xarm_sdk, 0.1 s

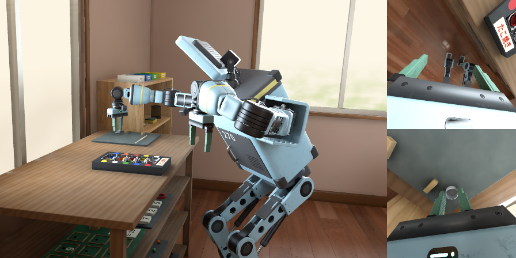R 446 -716 35, -1 -1 -100, 92 39 -1, 29. L 373 143 132, 1 1 -100, 0 -100 -1, 110. Base. Camera 1024 1337 453, -45 -87 -19, -89 45 4
right.set_servo_cartesian([446.5, -716.0, 34.8, -179.2, 0.3, 113.2])
right.set_gripper_position(224)
left.set_servo_cartesian([373.2, 143.4, 131.8, -179.7, -0.4, 0.0])
left.set_gripper_position(850)
base.move(0.0, 0.0, 0.0)

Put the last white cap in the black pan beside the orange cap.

right.set_servo_cartesian([447.6, -712.6, 59.8, -179.2, 0.3, 113.3])
right.set_gripper_position(179)
left.set_servo_cartesian([373.1, 143.6, 131.8, -179.7, -0.4, 0.0])
base.move(0.1, 0.1, 0.0)
